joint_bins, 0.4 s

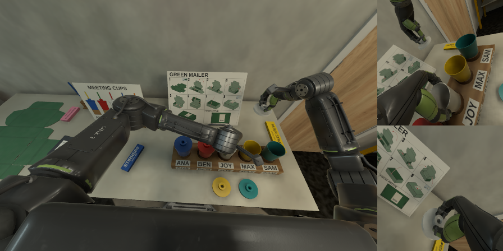R joints 36 46 -17 103 44 -86 19, 536 -336 202, 0 -1 -100, 100 3 0, 22, tips 15 29 124, 24 66 125, 6 65 125, -10 42 56, -22 42 51. L joints 74 -1 -99 104 36 -76 77, 358 -167 122, 2 0 -100, -81 59 -2, 64, tips 16 -7 125, 24 -85 126, 6 -87 126, -10 -43 56, -22 -42 51. Torso joints 473. Base. Head 3 54. Camera 97 1 632, 59 3 -81, 5 -100 0

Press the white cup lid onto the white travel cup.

128 128 128 127 128 128 128 19 128 128 128 128 128 128 128 128 128 128 128 128 128 128 128 126 128 127 126 126 129 128 176 128 141 128 128 122 128 128 120 129 128 128 128 128 128 128 128 128 128 128 128 128
